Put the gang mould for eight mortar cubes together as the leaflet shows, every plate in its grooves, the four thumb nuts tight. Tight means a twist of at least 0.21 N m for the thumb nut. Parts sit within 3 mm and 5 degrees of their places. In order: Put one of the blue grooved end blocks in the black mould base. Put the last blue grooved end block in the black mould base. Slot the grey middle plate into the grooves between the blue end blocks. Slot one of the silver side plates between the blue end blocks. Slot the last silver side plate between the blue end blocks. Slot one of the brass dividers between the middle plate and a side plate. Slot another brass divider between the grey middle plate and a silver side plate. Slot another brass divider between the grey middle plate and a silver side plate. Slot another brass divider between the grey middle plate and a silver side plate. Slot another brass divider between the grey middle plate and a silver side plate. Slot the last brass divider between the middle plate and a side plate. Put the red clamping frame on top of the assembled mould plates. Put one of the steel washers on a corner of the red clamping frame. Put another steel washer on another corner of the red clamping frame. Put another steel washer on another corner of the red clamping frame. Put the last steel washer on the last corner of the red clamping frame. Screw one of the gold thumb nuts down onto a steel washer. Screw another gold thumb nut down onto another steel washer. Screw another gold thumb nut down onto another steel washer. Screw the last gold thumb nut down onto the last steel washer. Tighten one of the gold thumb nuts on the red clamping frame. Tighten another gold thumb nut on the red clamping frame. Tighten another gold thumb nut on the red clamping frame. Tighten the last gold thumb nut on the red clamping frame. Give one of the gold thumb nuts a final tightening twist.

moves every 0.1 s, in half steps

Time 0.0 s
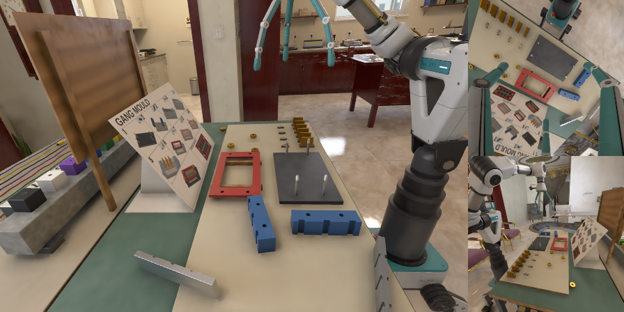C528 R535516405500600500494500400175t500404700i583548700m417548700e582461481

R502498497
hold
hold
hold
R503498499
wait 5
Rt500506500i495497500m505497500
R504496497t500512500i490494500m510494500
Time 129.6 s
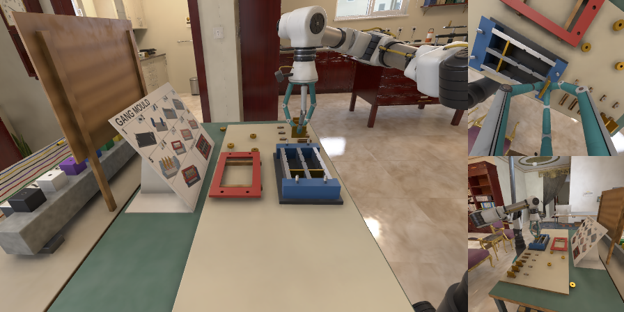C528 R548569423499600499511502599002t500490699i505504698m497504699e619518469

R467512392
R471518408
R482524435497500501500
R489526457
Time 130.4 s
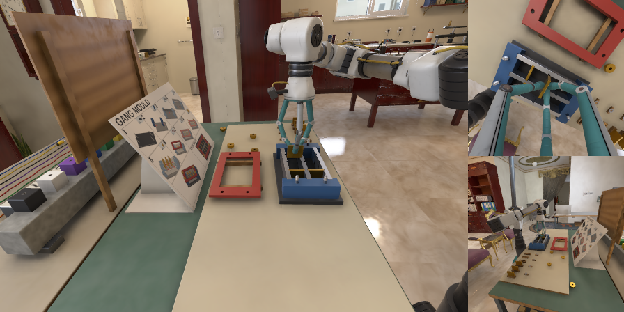C528 R540575402499600497511503599002t500490699i505504698m497504699e599526467

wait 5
R501498498
R501502498
R501504498501500498500
R502506497
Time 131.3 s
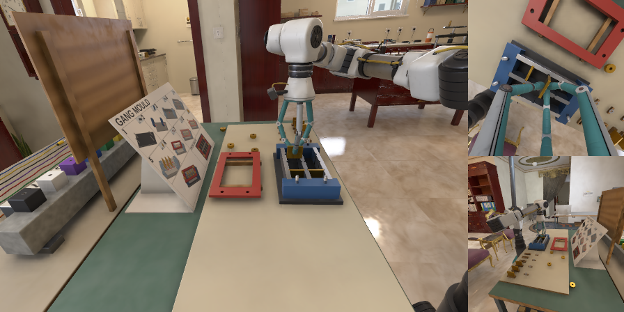C528 R540575402499600497511503599002t500490699i505504698m497504699e599526467

R502508497
R502508497m518486490
R504506497
hold
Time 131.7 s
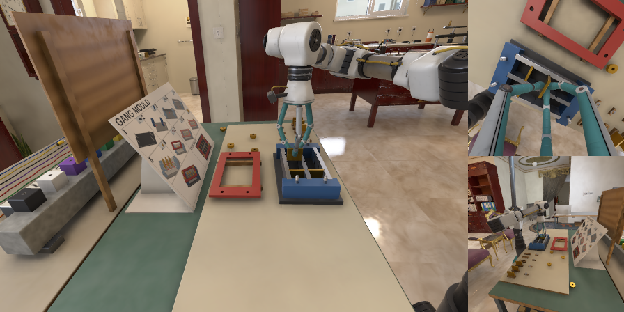C528 R540577402500600497511503599002t500490699i505504698m497504699e599526467

R501500498
R500500500
R501500498
R505500496
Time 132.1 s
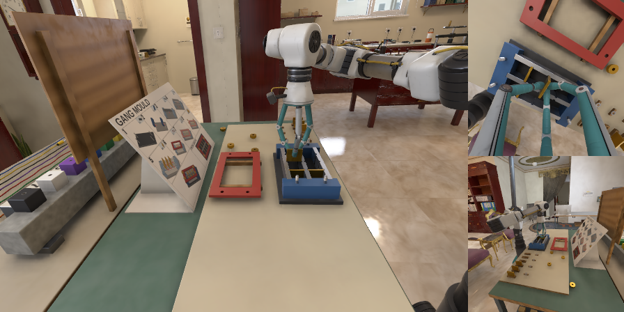C528 R540578402500600497511503599001t500490699i505504698m497504699e599526467

hold
R505498498
R503500499
R499500497
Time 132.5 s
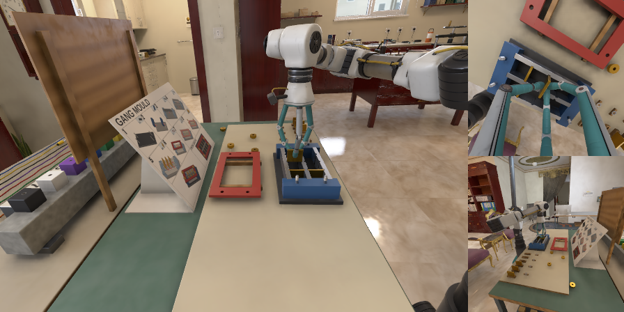C528 R540578402500600497511503599001t500490699i505504698m497504699e599526467

hold
R500502496
R503504499
R503508499
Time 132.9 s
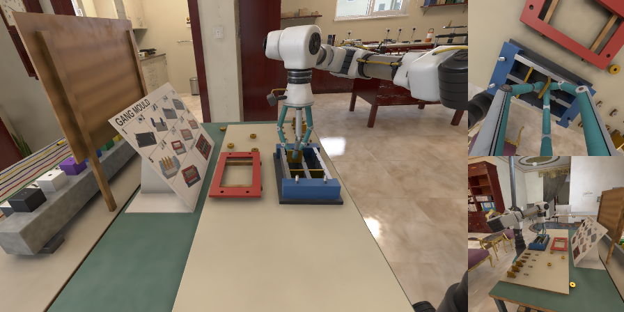C528 R540579401500600497511503599001t500490699i504504698m496504699e599526467

R503510499
R501512498
R501496498
R498492499t500516494i483489492m518488490
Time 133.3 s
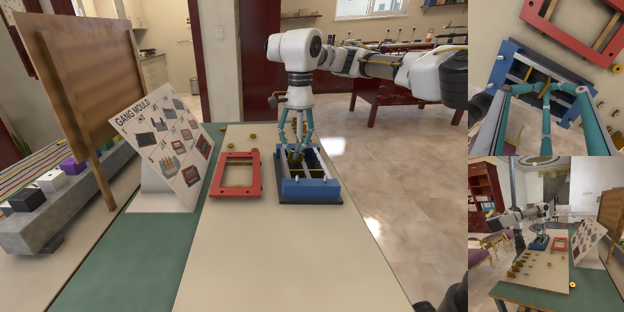C528 R541580401500600497511503599001t500490699i504504698m496504699e600526467

hold
hold
Rm518488491
hold
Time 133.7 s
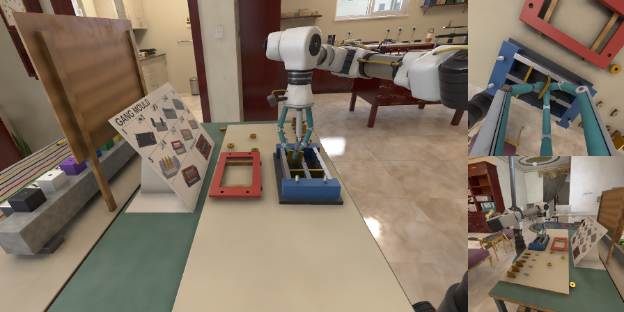C528 R540579402500600497511503599001t500490699i504504698m496504699e600526467

R501494498
R501486498
R502478497
R502472497t500517494
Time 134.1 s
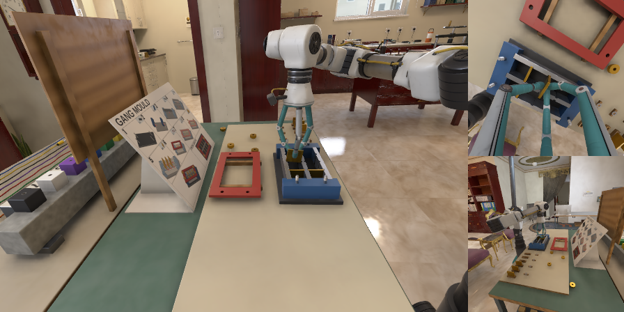C528 R540578402500600497511503599001t500490699i504504698m496504699e599526467

R502472497
R502478497
hold
R504494497
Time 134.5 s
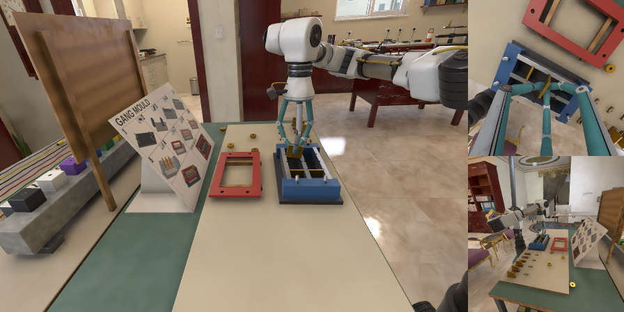C528 R540575401500600497511503599001t500490699i504504698m496504699e598526466

hold
hold
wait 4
R498496499500500491500
R494496499499500481500
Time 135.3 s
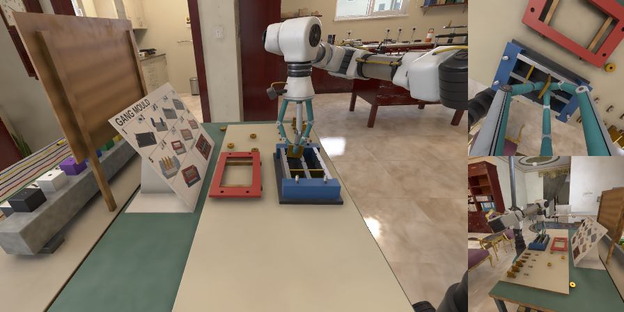C528 R540575402501600497511503599001t500490699i504504698m496504699e597527466

R490496497498500476500
R490496497498500478500
R497494498499500486500
hold
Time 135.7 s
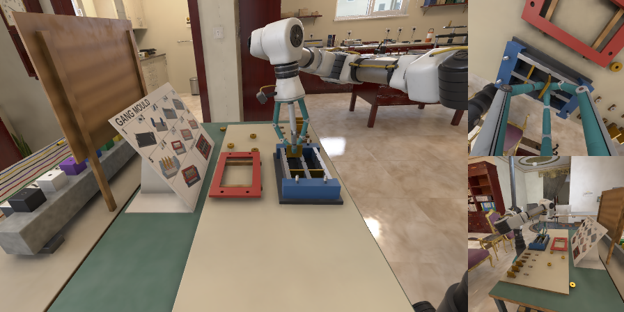C528 R539574402514599495512503599001t500490699i504504698m497504699e590530464

hold
hold
hold
R502498497
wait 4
R502500497
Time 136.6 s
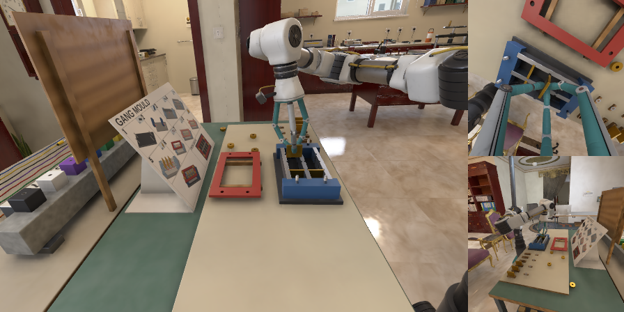C528 R539574401514599496512503599001t500490699i504504698m497504699e589530463

R502504497499500497500
R501508498
R501508498
R501508498
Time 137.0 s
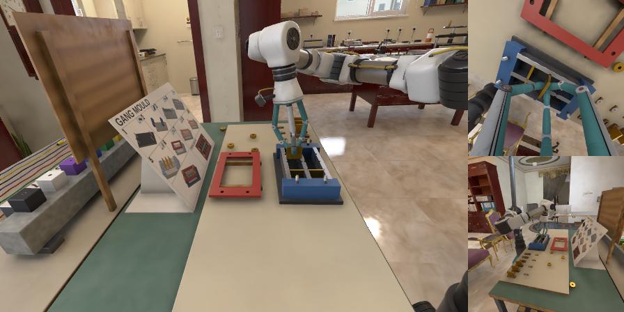C528 R539576401515599495512503599001t500490699i504504698m497504699e589531463

R504508497
R504508497
R501506498
R500504500
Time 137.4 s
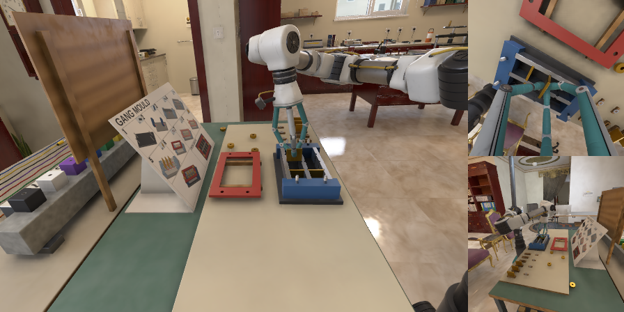C528 R539578401515599495512503599001t500490699i504504698m497504699e590531464

R500502500
R504500500
R505500498
R505500496
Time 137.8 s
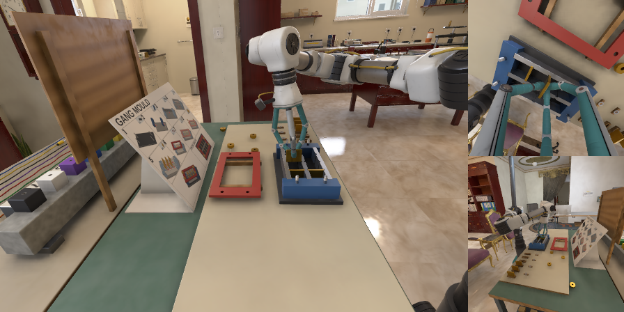C528 R539578402515599495512503599001t500490699i504504698m497504699e590531464

R504498493
R499498493
R498498495
R499500497
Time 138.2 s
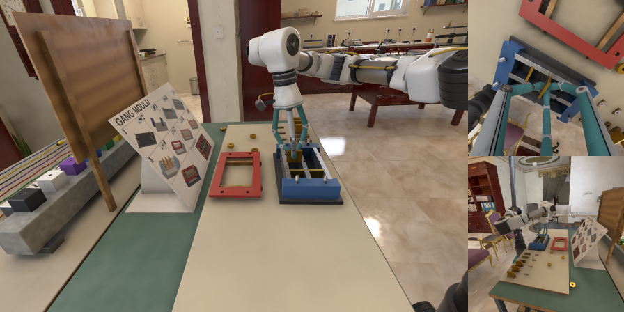C528 R539579401515599495512503599001t500491699i504504698m496504699e590531464

R503502499
R503506499
R503508499
R503510499
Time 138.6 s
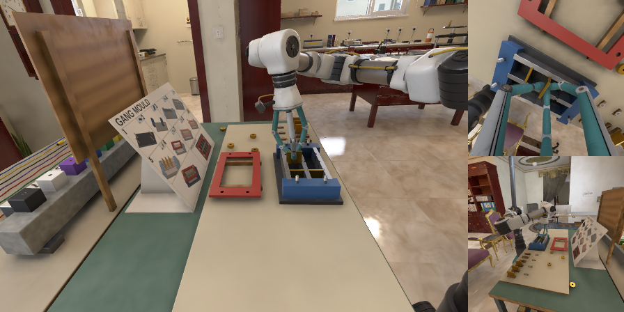C528 R539580401516599495512503599001t500491699i504504698m496504699e590531464

R503512499
R501512498500502500500
R501512498
R501512498
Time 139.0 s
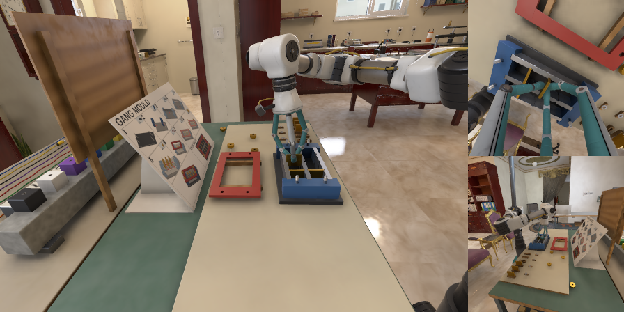C528 R539582401516599495513503599001t500491699i504504698m496504699e591531464

R501512498500500500500
R501512498
R501510498
R501510498
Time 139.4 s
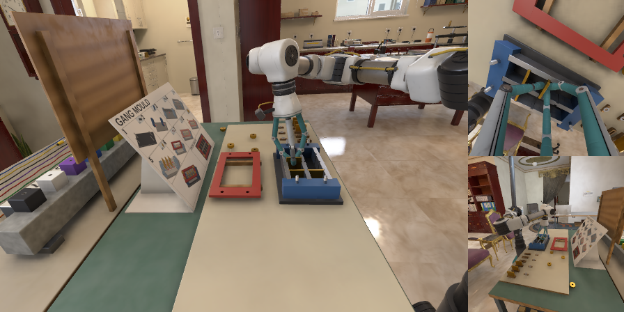C528 R539585401516599495513503599001t500491699i504504698m496504699e591531464

R501510498
R501508498
R501496498
hold
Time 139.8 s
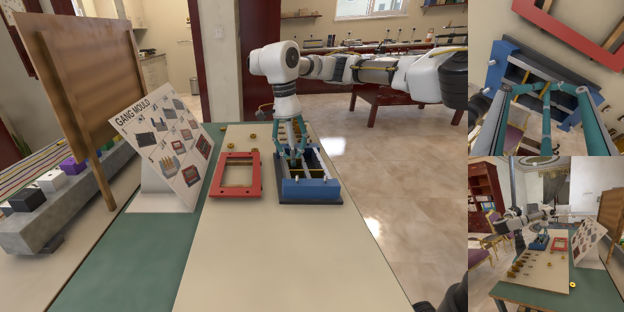C528 R539586401515599495513503599001t500491699i503504698m496504699e592531464

hold
hold
hold
hold
Rt500509497i491493496m511493495
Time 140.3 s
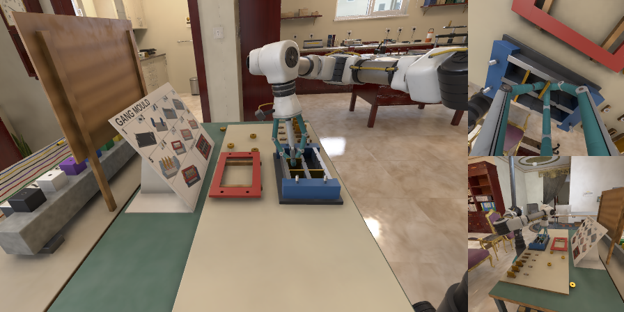C528 R539585401516599495513503599001t500491699i504504698m496504699e592531464

R502496497t500501500i499499500m501499500
Rt500499500i501500500m499500500
R501496498t500499500i501501500m499501500
R501496498t500499499i502501499m499500499
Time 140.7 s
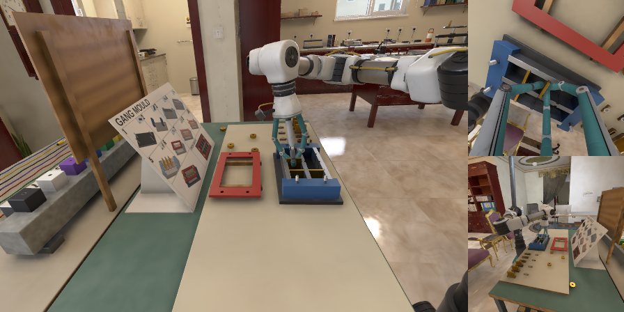C528 R539585401516599495513503599006t500488699i504505698m494506700e591531464

Ri502500500
Ri502500500
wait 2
R503478499t500495500i508503501m494503500
R506460506t500495501i511503502m492503501
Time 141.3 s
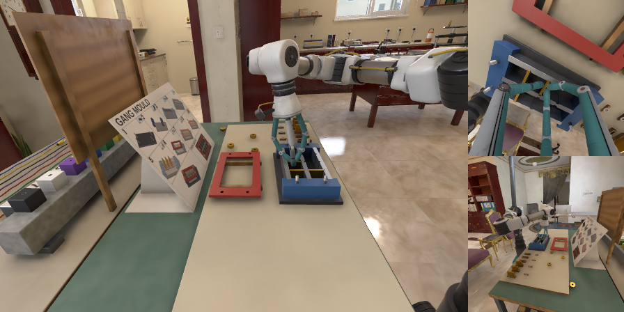C528 R539585401516599495513503599007t500488699i505506698m493506699e591531464

R512450527501500503500i510503502
R522456556t500500501i505501501m498500500
R534468588502498505500t500501500i499500500
R540478609502498505500
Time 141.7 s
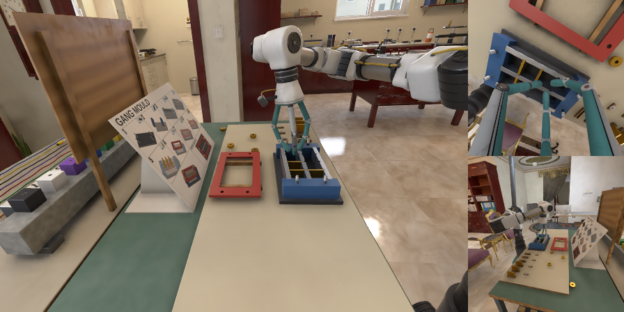C528 R542578409514599495512503599021t500483700i516509700m486508699e599527467

R546484622502498508500
R548490628502498508500
R547494629503498506500e636436503
R546496631503498506500
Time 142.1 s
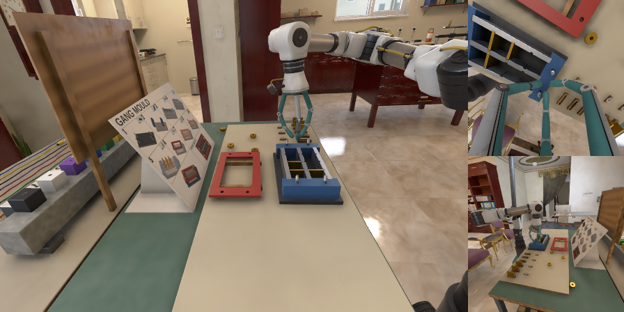C528 R549576431510599497511502599020t500484699i514509699m486508699e623514469

R546496631503498506500
R548496632502498508500
R549496630502500508500
R547498629502500508500e581480481
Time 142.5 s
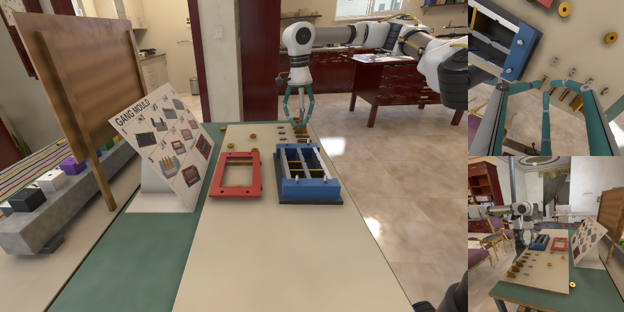C528 R557576453506600497510502599020t500484699i514509699m486508699e641507466

R546504627505498507500e564490483
R544510623505498507500e553498486
R540518609
R534524590504500505500
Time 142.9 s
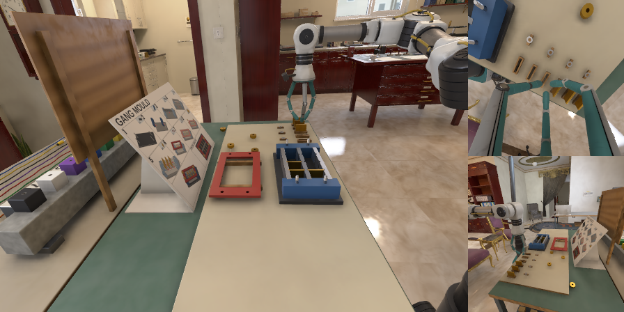C528 R564578474502600499509501600020t500484699i514509699m486508699e651505464

R525530562503500504500
R516532537
R509522517
hold
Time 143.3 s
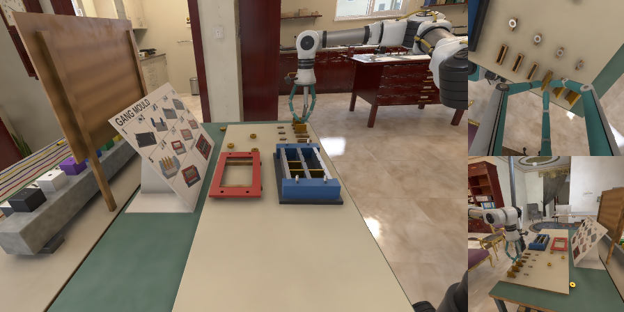C528 R567583483501600499509500600020t500484699i514509699m486508699e654505463

R502502501
hold
hold
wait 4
R500510496501498503500
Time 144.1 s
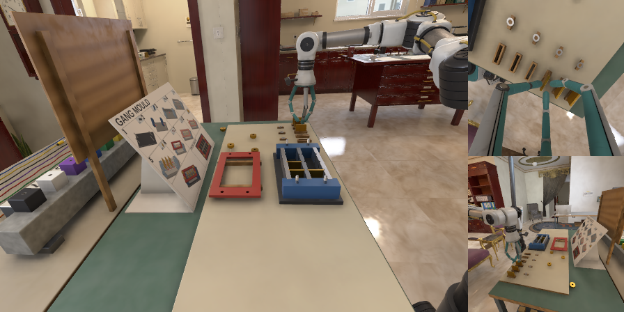C528 R567584483501600500509500600020t500484699i514509699m486508699e654505463

R498524495
R498534495
R498534495
R500524496
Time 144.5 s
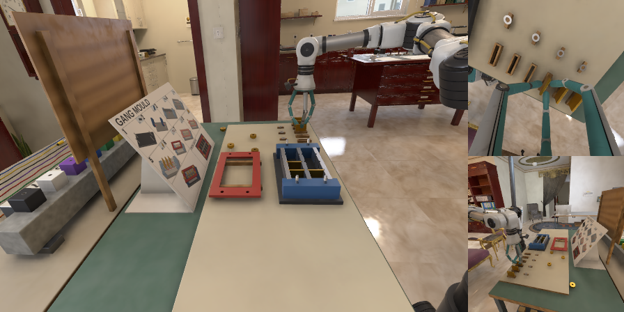C528 R566589483500600500508500600020t500484699i514509699m486508699e654506463

hold
hold
hold
hold
R503498499500502500500t500505500i496497500m503498500
